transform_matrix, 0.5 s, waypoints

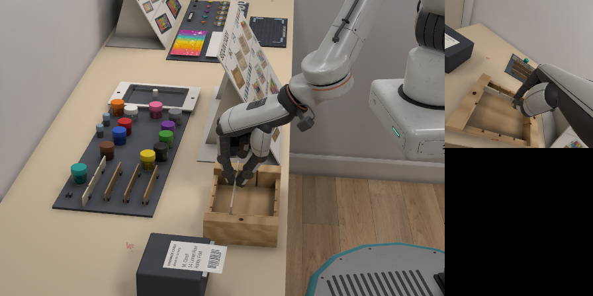R 585 281 77, 10 -5 -99, 93 -36 11, 0, tips 22 57 176, 25 76 178, 9 64 89, -15 61 79, -31 59 72. Base. Camera 801 1549 859, -13 -86 -49, -99 13 2
matrix: 0.362 0.927 0.098 0.585 0.932 -0.359 -0.048 0.281 -0.010 0.109 -0.994 0.077; gripper: 0.000; thumb: 0.022 0.057 0.176; index: 0.025 0.076 0.178; middle: 0.009 0.064 0.089; ring: -0.015 0.061 0.079; little: -0.031 0.059 0.072
base: 0.000 0.000 0.000

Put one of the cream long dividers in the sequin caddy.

matrix: 0.361 0.927 0.099 0.586 0.932 -0.359 -0.042 0.279 -0.003 0.107 -0.994 0.072; thumb: 0.024 0.070 0.172; index: 0.026 0.061 0.173; little: -0.030 0.058 0.073
